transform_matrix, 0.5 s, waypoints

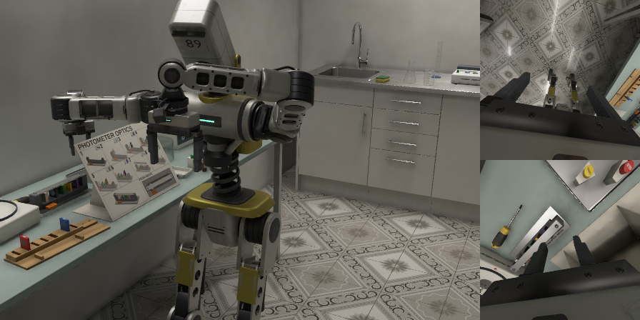R -79 -675 976, 0 0 -100, -83 56 0, 50. L 449 126 1216, 0 0 -100, 0 -100 0, 110. Base. Camera 1479 832 1639, -84 -44 -32, -46 89 0
right matrix: -0.559 -0.829 -0.003 -0.079 -0.829 0.559 0.000 -0.675 0.002 0.002 -1.000 0.976; gripper: 0.050
left matrix: 1.000 0.001 0.001 0.449 0.001 -1.000 0.000 0.126 0.001 0.000 -1.000 1.216; gripper: 0.110
base: 0.000 0.000 0.000

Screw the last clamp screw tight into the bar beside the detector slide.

right matrix: -0.559 -0.829 -0.001 -0.079 -0.829 0.559 0.002 -0.621 -0.001 0.002 -1.000 1.036
